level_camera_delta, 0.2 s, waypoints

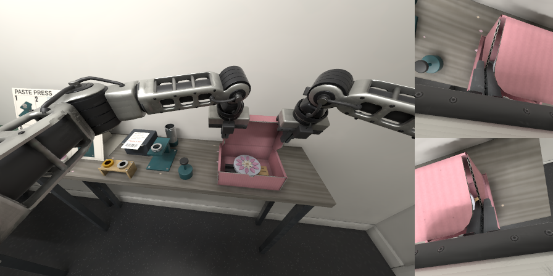R 263 295 361, 6 93 36, 99 0 -16, 2. L 62 294 384, 2 93 37, 100 0 -6, 2. Base. Head 6 39. Camera 478, 0 63 78, 100 0 0

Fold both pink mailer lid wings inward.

R498520477527500496499 L498520476527500498498 B500500500
